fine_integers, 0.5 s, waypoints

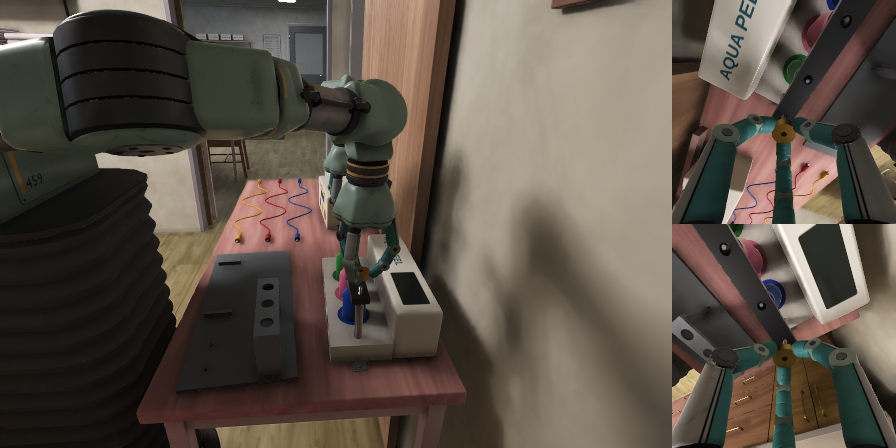R 612 -124 174, -1 0 -100, 51 -86 -1, 21, tips 0 -17 146, 16 10 145, -17 10 146. L 611 130 172, 0 0 -100, -50 -87 0, 21, tips 0 18 145, 16 -9 145, -15 -9 145. Base. Camera 528 -599 475, 8 91 -42, 100 -8 2
61202,-12424,17385,-30261,-8222,107,2150,0,-1732,14561,1627,968,14534,-1733,995,14581,61137,13017,17239,30325,-8148,-67,2063,0,1842,14509,1619,-895,14532,-1532,-950,14544,0,0,0

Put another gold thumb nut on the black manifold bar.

61249,-12476,16890,-30435,-8277,77,748,0,-132,13761,-744,-150,13140,667,-305,13081,61175,13058,16525,30329,-8151,-73,621,0,-120,13434,-966,588,12750,1012,588,12770,-41,27,1
